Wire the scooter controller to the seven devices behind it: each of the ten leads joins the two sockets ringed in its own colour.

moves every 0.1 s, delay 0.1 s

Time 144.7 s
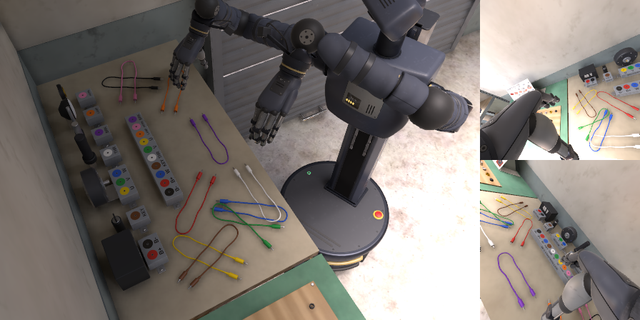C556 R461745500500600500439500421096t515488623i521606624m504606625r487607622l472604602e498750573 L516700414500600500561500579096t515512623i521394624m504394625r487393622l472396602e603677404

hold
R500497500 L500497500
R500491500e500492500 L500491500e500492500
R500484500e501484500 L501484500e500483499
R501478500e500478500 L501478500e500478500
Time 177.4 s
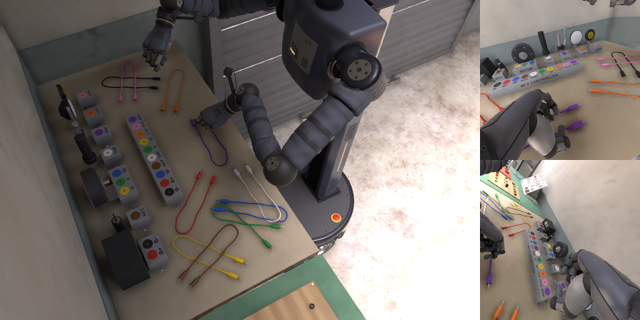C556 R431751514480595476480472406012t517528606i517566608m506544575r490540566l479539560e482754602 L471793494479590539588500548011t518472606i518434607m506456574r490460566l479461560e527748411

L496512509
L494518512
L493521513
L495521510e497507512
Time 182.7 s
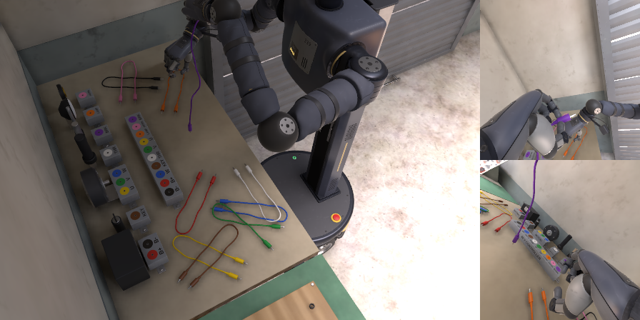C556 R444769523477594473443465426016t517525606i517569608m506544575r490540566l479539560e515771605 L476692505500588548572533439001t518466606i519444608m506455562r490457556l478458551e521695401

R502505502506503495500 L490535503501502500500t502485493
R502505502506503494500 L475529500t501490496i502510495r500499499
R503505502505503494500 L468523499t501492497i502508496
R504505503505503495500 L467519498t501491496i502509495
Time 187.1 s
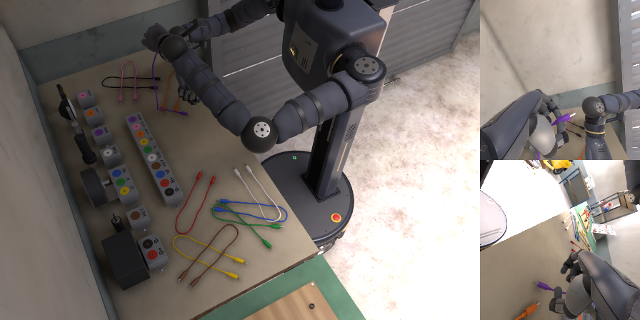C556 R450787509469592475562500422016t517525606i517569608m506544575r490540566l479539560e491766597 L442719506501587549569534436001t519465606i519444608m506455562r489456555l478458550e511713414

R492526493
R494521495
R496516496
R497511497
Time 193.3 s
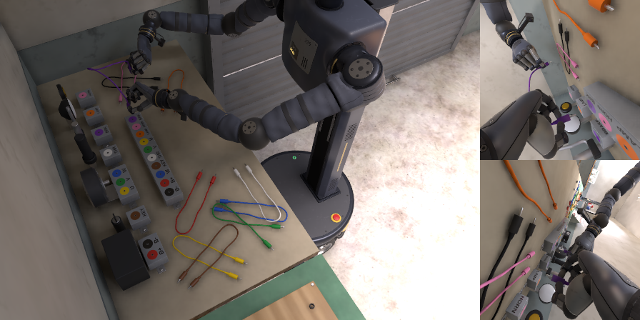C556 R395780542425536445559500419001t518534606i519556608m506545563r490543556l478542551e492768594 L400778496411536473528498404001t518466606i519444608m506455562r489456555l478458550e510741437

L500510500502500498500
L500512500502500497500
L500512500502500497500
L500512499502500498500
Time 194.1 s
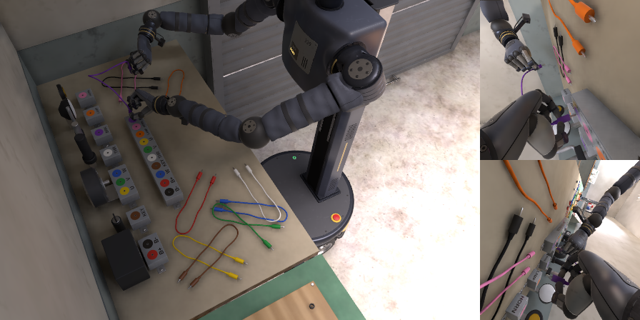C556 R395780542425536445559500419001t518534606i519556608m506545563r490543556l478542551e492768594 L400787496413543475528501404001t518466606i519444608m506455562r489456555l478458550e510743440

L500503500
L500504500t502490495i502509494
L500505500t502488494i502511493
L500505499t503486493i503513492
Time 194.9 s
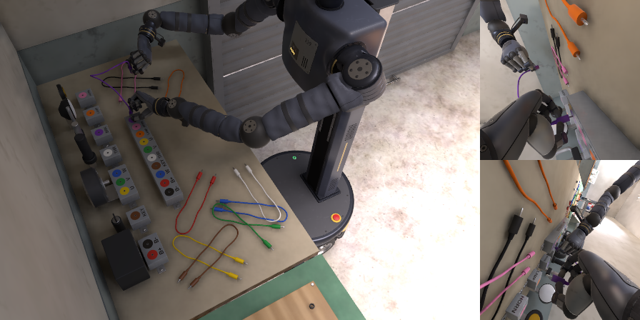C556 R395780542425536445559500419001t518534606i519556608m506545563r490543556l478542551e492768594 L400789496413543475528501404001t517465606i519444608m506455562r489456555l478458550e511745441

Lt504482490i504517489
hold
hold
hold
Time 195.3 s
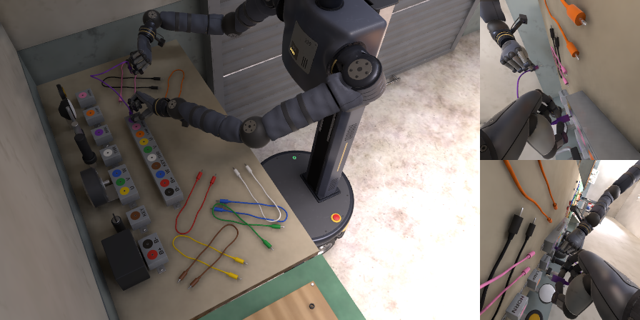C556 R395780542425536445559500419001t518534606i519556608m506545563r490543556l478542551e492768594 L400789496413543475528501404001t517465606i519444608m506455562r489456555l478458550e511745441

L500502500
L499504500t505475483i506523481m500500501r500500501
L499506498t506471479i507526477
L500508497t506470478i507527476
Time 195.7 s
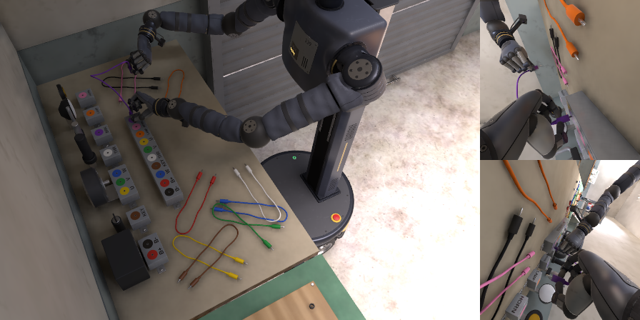C556 R395780542425536445559500419001t518534606i519556608m506545563r490543556l478542551e492768594 L400789496413543475528501404001t517465606i519444608m506455562r489456556l478458550e511745442

L500510497
L501512497i507528475r500500499
L500512497
L500513497
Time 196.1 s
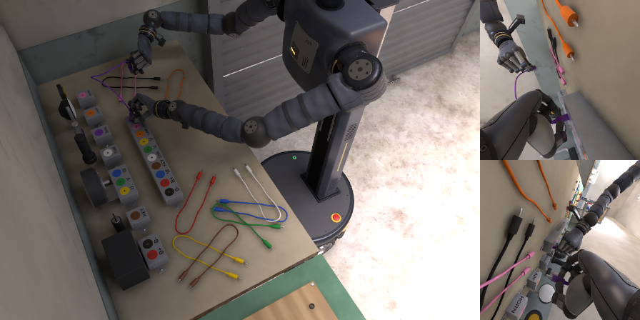C556 R395780542425536445559500419001t518534606i519556608m506545563r490543556l478542551e492768594 L400791495413542476528502404000t517463606i518442608m506455563r489457556l478458551e511746442

L499515496
R498502500499500500500 L499517495
L499517495
R497502499 L500516496
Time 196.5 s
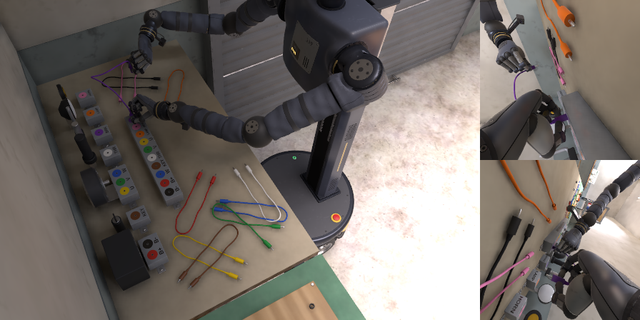C556 R395779542424535445559500419001t518534606i519556608m506545563r490543556l478542551e492768594 L400792495412542476527502404000t514462605i518441608m506455563r490457556l478458550e512747443

hold
hold
hold
L499506500t505485491i504518490
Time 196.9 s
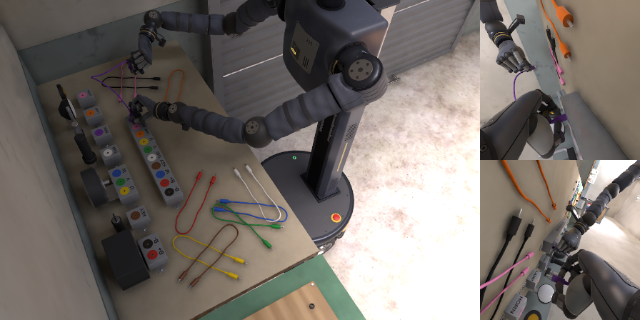C556 R395780542424535445559500419001t518534606i519556608m506545563r490543556l478542551e492768594 L400792495412542476527502404000t513462604i518441608m506455563r490457556l478458550e512747443

L499498502t501500500i500501500
L499497502t500501500i500499500
R499499500 L499497501t499502500i499497500
R500495499 L502496502t499502500i499496500
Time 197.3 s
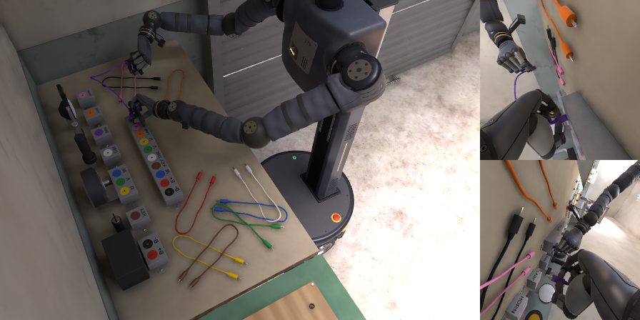C556 R394780542425536445559500419001t518534606i519556608m506545563r490543556l478542551e492768594 L400792495413543475528501404002t514465605i518440608m506455563r490457556l478458550e511746442

R500490498 L505494503i500497500
R499481496 L510491503t500501499
R497473492 L515486504r500500501
R495464484500501500500 L520480505t502501501i500501500m500501505r500501502l500501501
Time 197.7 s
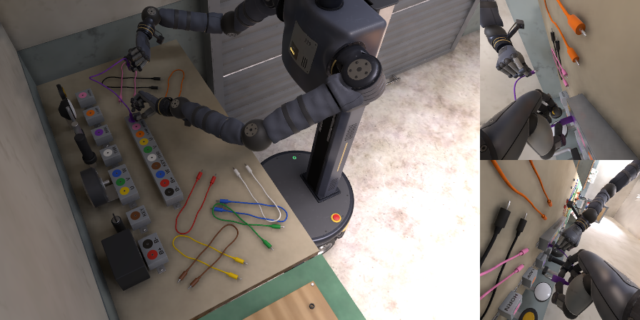C556 R394774541425536445559500419001t518534606i519556608m506545563r490543556l478542551e491767594 L403788497413543475528501404005t513466605i518437608m506455563r490457556l478458550e512746439

R493458477500502500500 L525474505t503501501m500502507r500502506l501502505e502491476
R489462468500503500500 L531467502500497500500t503501501i500501499m500502508r501504505l501502507e504490473
R486470460499503500500 L536464495500494500500t502501501m500500506r500502506e507493472
R484481454499503500500 L536473477500491500500m500500502r500499503e514499468
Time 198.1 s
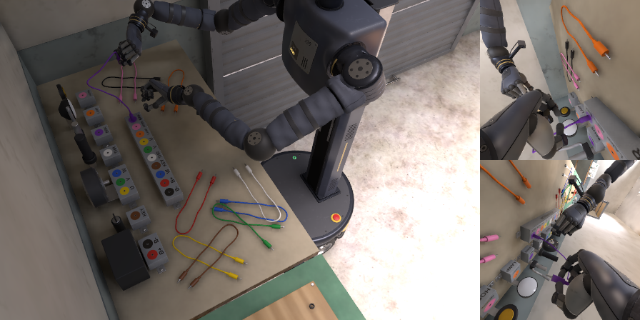C556 R389756526423536448556499417001t518534606i519556608m506545563r490543556l478542551e481763589 L418773498414542471532501405005t516468606i518438608m506457572r490460562l478460557e514742426

R483490451500503500500 L534485460500489500500t501501501m500499502r500499503l500500502e521504464
R483497449500503500500t502507497 L530493450500488500500r500500502e525506465
R483501448499503500500 L525497446499487500500e526505468
R483507450499503500500 L512499445499486500500m500500501r500500501e522502474
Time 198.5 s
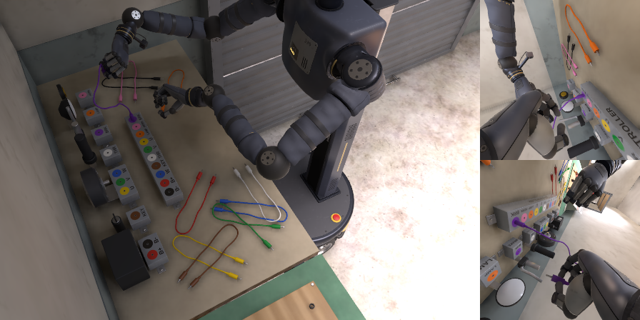C556 R381753504420536451552499414001t518534606i519556608m506545563r490543556l478542551e473761575 L431769477420542457548501412006t517468607i518438608m506456574r490460565l478460559e525744410

R484513452500503500500 L495500445499485500500r500500501l501501501e515499482
R485524457500503500500 L476502449499485500500e503497494
R487533463 L462503454499486501500e493496505
R490538473499501500500 L456504459499487500500e487494511
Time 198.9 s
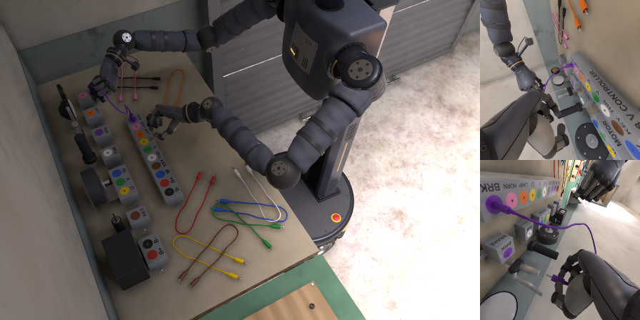C556 R374762485419536454549498413001t519534606i519556608m506545563r490543556l478542551e469760560 L423769453431541440566500425006t517469607i518438608m506457574r490460566l479461560e527743407

R494537483499501500500t500509496i502490495 L456503460500488500500t500503500i499497500e484493515
R497530491500501500500 L461502465500491501500e485493514
R499521495 L468501471500493500500
R500514497 L478500479500496500500i500499500
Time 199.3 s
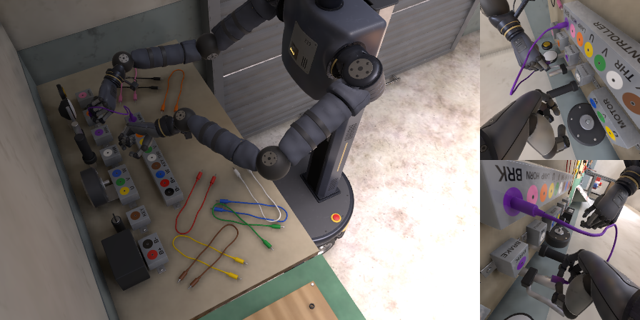C556 R372775479418535455548498412001t517534606i522556609m506545563r490543556l478542551e470761553 L407771437442541430577500436010t517471607i517435608m506457574r490460566l479461560e520740413

R500509498 L486501488500498501500
L493501494
hold
hold
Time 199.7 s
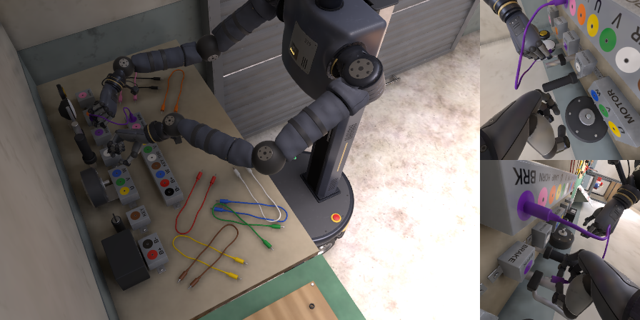C556 R372778479418536455548498412001t517534606i522556609m506545563r490543556l478542551e470761552 L403771433443541429578501437011t517472607i518435608m506457574r490460566l479461560e519739415

hold
hold
hold
hold
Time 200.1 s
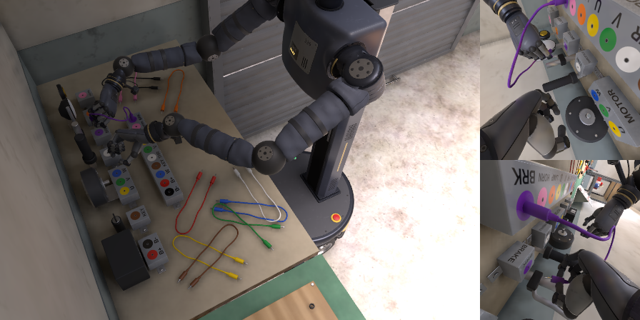C556 R372778479418536455548498412001t517534606i522556609m506545563r490543556l478542551e470761552 L403771433442541429578501437011t517472607i518435608m506457574r490460566l479461560e519739415

L501501501
hold
hold
hold
R500506499499500499500
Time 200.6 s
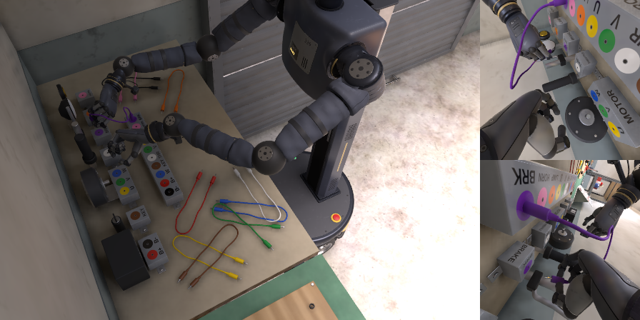C556 R372778479418536455548498412001t517534606i522556609m506545563r490543556l478542551e470761552 L403771434442541429578501437011t517472607i518435608m506457574r490460566l479461560e519739415

R501511499498500499500
R501513498497500499500
R500513498497500498500
R500513499497500498500
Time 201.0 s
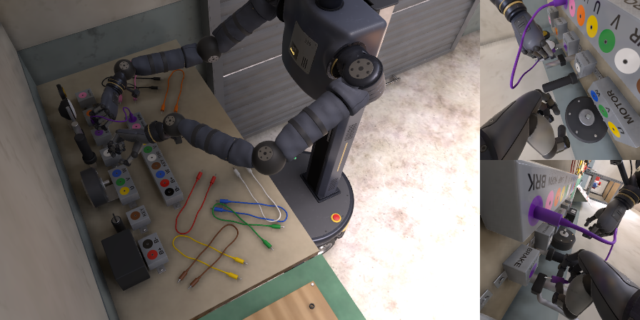C556 R372783478419536454548494412001t517534606i522556609m506545563r490543556l478542551e471762550 L403771434442541429578501437011t517472607i518435608m506457574r490460566l479461560e519739415

R500512499497500499500
R500509499498500499500
R500505499
R501504500
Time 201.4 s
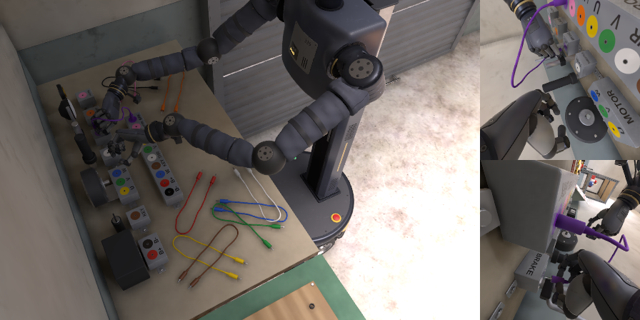C556 R372787478420535452547490413001t517534606i522556609m506545563r490543556l478542551e471761548 L403771434442541429578501437011t517472607i518435608m506457574r490460566l479461560e519739415

R501504501
R501503503
R500503504
R500504504
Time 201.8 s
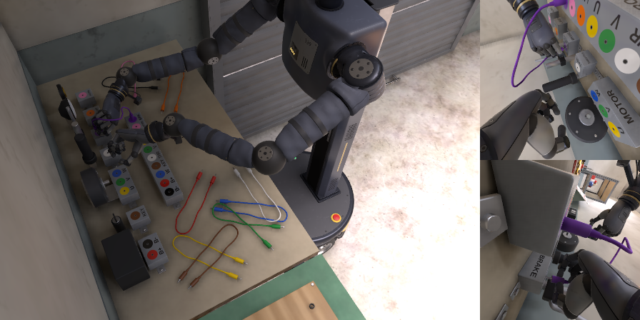C556 R373788478420535452548490413001t517534606i522556609m506545563r490543556l478542551e471762548 L403771434442541429578501437011t517472607i518435608m506457574r490460566l479461560e519739415

R500505504
hold
L499500500
hold
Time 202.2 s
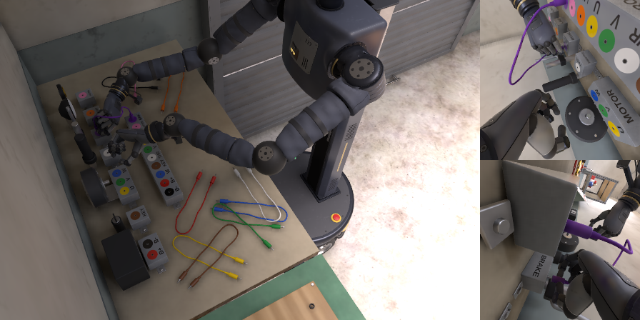C556 R373789479420535452548490413001t517534606i522556609m506545563r490543556l478542551e471762548 L403771434442541429578501437011t517472607i518435608m506457574r490460566l479461560e519739415

hold
hold
hold
R499505501t503516491i500484489m500500501r500500501l500500501
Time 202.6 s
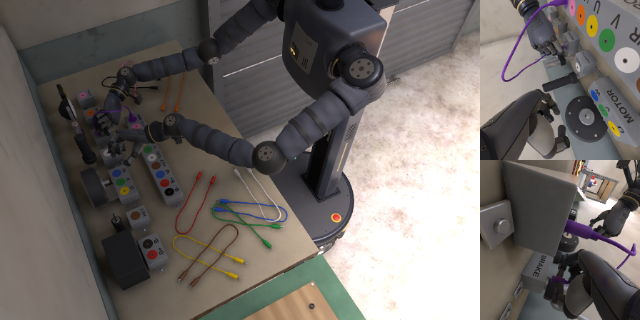C556 R373789479420535452548490413001t517534606i522556609m506545563r490543556l478542551e471762548 L403771434442541429578501437011t517472607i518435608m506457574r490460566l479461560e519739415

R499506501t505526482i502476480
R498508502t506530477i504472475
R498510502
R499510502i507471475m500500499r500500499l500500499
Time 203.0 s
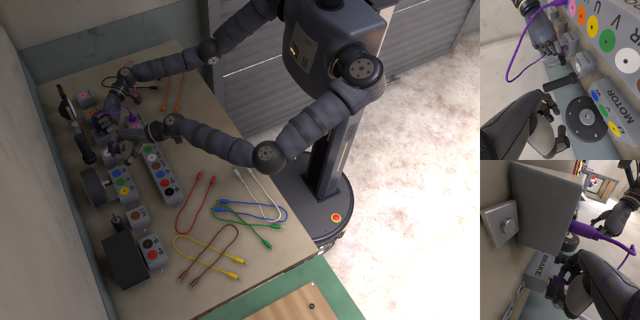C556 R372790479420535452547490413000t516536606i519556608m506545564r490543557l478542552e471761548 L403771434442541429578501437011t517472607i518435608m506457574r490460566l479461560e519739415

R500512503
R499514502
R498516502
R498518502
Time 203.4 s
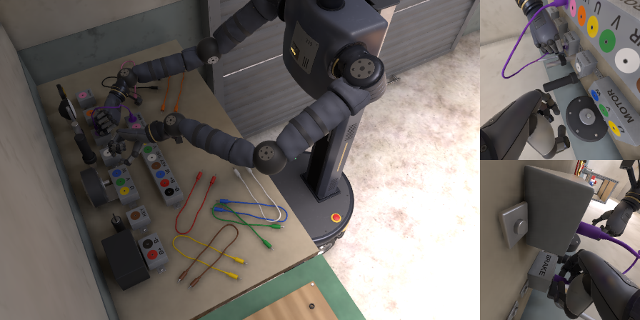C556 R372791480419535452548490413000t515537605i518557608m506545563r490543556l478542551e470761547 L403770434442541429578501437011t517472607i518435608m506457574r490460566l479461560e519739415

R497519503
R497514503
hold
R498514502
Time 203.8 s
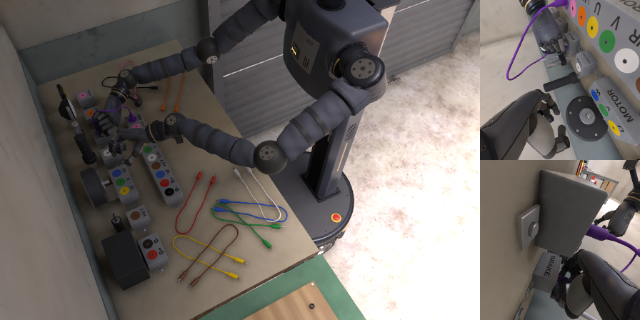C556 R372793480419534452548489413000t513539604i518559607m506545563r490543556l478542551e470760546 L404770434442541429578501437011t517472607i518435608m506457574r490460566l479461560e519739415

hold
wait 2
R500505500t505514491i504482490
R502497498t500501500i500499500
R502495498t500499499i500501500
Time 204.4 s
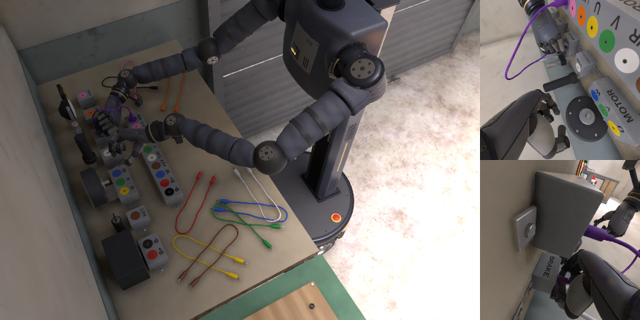C556 R372793480420536452547490413000t514537605i518558608m506545563r490543556l478542551e470760547 L403771434442541429578501437011t517472607i518435608m506457574r490460566l479461560e519739415

Rt500498499i500503500 L501499501
R503494499t500498499i500503499 L511495504
R506494501 L520492509500499500500
R509493505t499499500 L528489515501494499500
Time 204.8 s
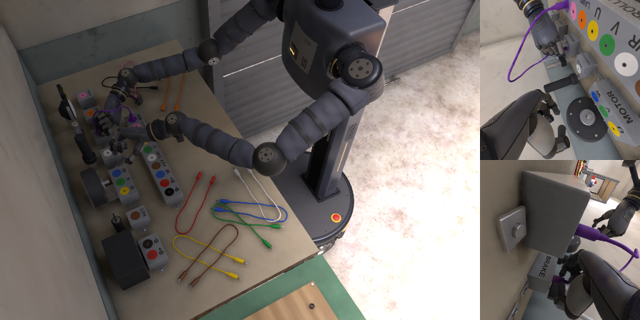C556 R374790480420536452547490412004t514534604i518562607m506545563r490543556l478542551e473763549 L407769436443541429578501437011t517472607i518435608m506457574r490460566l479461560e520740413

R511491509 L533486519503489497500
R514488516t501498501m500499503r500499502l501499502 L531486517505482496500e494501510
R516485523t503498501m500499507r500499504l500499503 L527487515508477495500
R516483535t503498502m500498507r500497505l501498506 L529486517512477495500
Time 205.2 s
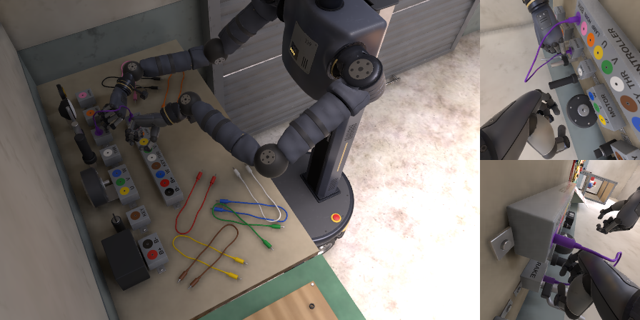C556 R380785487420536453547490412005t514533605i518563607m506544566r490542558l478541553e478769558 L421764443464550421591500459011t517472607i518435608m506457574r490460566l479461560e519741416

R517481545500500499500t503499501m500500506r500499506e516508544 L533485519515482494500
R522474546503501496500m500500505l500500503 L536484519517495493500
R527467541507502493500r500501503l500500502 L536484518518510493500
R532461533511503488500r500500502l500500502 L532486513515519493500
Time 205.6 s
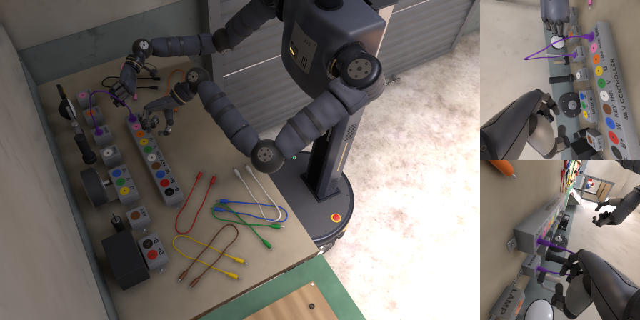C556 R387776504420541455546491411006t517532606i518563607m506543573r490541563l478540557e483771573 L435759451477568431595500468011t517472607i518435608m506457574r490460566l479461560e518743418

R533459526513504485500t500497501i499503501r500500502 L526488510511523494500
R527465520511504487500 L520489510508523495500
R520473516508503490500l501500501 L516491510506522495500e514494479
R514482512505502494500t500499500i500501500 L512493507504517496500
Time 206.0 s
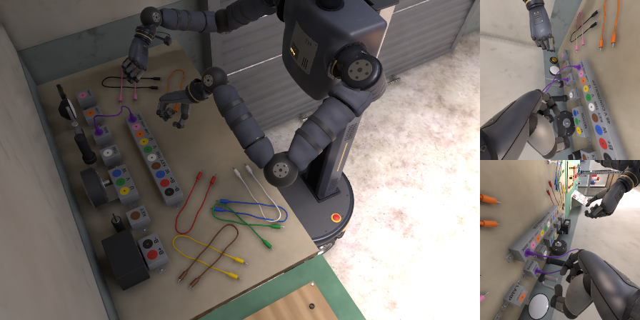C556 R401761516428561468540499408010t517529607i517565608m506543574r490541566l478539559e483763591 L445754457463580452579499439011t517472607i518435608m506457574r490460566l479461560e527744408

R509488507502501497500 L508494504503511498500
R504494503 L505497502
R501498501500500499500
hold
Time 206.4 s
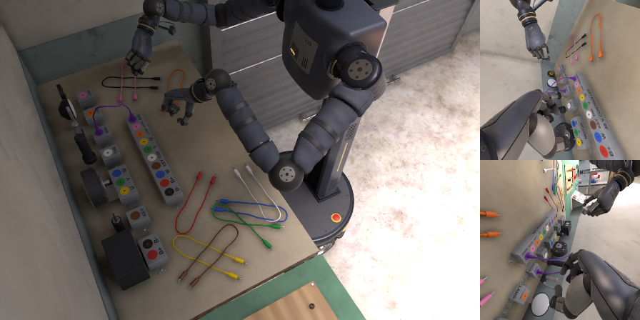C556 R405756519430566471538500408011t517529606i517566608m506543574r490541566l479539560e482759595 L448752459459582460569500428011t517472607i518435608m506457574r490460566l479461560e530742403

R499500500
hold
L500500500500501500500
hold
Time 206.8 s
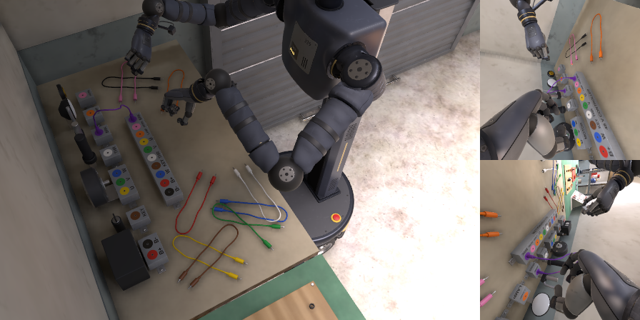C556 R404757519431566471538500408011t517529606i517566608m506543574r490541566l479539560e481759595 L448752459459582461569500428011t517472607i518435608m506457574r490460566l479461560e530742403

hold
R499502501501503498500
R498506503502507495500
R497510504503512491500e499502496
